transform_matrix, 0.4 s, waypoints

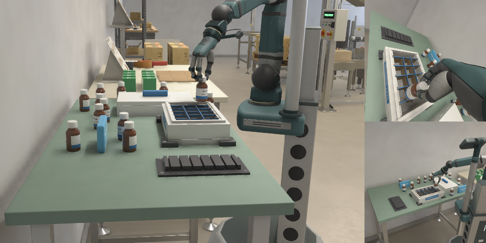R 236 389 174, 0 1 -100, 44 90 1, 21, tips 15 27 124, 21 62 125, 4 63 125. Base. Camera -110 1777 393, 28 -93 -26, -96 -29 2
matrix: -0.896 0.444 0.003 0.236 0.444 0.896 0.005 0.389 0.000 0.006 -1.000 0.174; gripper: 0.021; thumb: 0.015 0.027 0.124; index: 0.021 0.062 0.125; middle: 0.004 0.063 0.125
base: 0.000 0.000 0.000

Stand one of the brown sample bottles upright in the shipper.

matrix: -0.903 0.430 -0.001 0.228 0.430 0.903 -0.001 0.389 0.001 -0.002 -1.000 0.174; gripper: 0.006; thumb: 0.016 0.035 0.122; index: 0.021 0.055 0.123; middle: 0.004 0.061 0.124
